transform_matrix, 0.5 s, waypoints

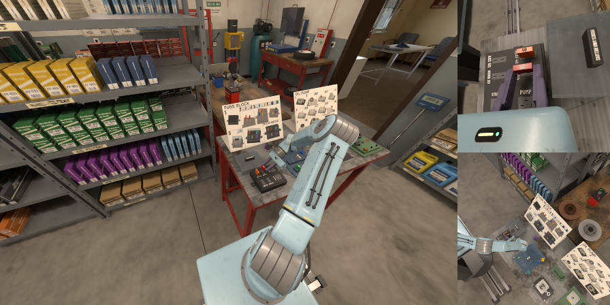R 458 -236 955, -4 85 -53, 100 4 -1, 28. Base. Camera 16 153 1582, 67 -27 -69, -38 -93 0
matrix: -0.012 0.999 -0.039 0.458 0.532 0.040 0.846 -0.236 0.847 -0.010 -0.532 0.955; gripper: 0.028
base: 0.000 0.000 0.000

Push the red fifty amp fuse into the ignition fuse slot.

matrix: -0.012 0.999 -0.038 0.458 0.534 0.039 0.845 -0.236 0.846 -0.010 -0.534 0.935; gripper: 0.000
